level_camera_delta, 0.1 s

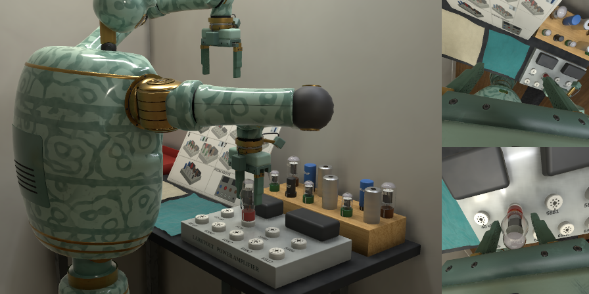R 70 493 1482, 0 100 1, 61 0 -79, 56. L 0 209 1749, 1 100 0, 72 0 -69, 110. Base. Camera 624, 0 24 97, 100 0 0

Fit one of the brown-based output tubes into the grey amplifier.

R499491500500500500500 L500500500 B500500500
